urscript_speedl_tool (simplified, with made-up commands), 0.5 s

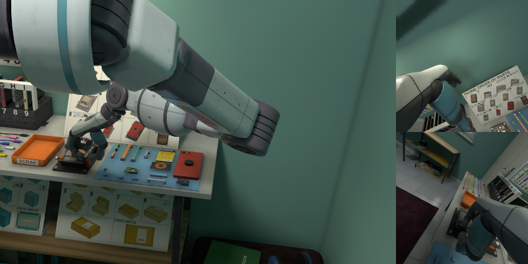R -303 674 1195, -1 100 1, -98 -1 19, 4, tips 24 40 133, 27 75 133, 9 54 93. L -343 198 1366, 0 100 0, -2 0 -100, 119, tips 22 14 152, 30 -130 154, 6 -130 154. Camera 707, 3 42 91, 100 -7 0

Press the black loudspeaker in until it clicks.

right: speedl(in_tool([-0.001, -0.002, -0.028, 0.00, 0.00, 0.00]), a=5)
right: rq_move(243)
right: set_thumb([0.000, 0.000, 0.000])
right: set_index([-0.002, 0.003, 0.006])
right: set_middle([0.000, 0.000, 0.000])
left: speedl(in_tool([0.000, 0.000, 0.000, 0.00, 0.00, 0.00]), a=5)
left: rq_move(0)
left: set_thumb([0.000, 0.000, 0.000])
left: set_index([0.000, 0.000, 0.000])
left: set_middle([0.000, 0.000, 0.000])
